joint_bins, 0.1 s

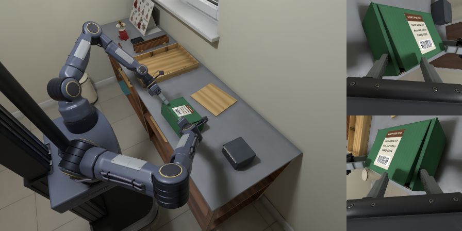R joints 45 64 47 100 -27 23 -12, 522 -99 125, 25 72 -65, 31 -70 -65, 66. L joints 41 59 39 105 -8 14 -24, 513 100 123, 31 -69 -65, -25 -72 64, 66. Torso joints 590. Base. Camera 222 -632 936, 26 58 -77, 88 -47 -6

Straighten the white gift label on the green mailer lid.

134 132 127 134 121 117 119 150 137 135 131 135 121 114 119 151 128 128 128 128
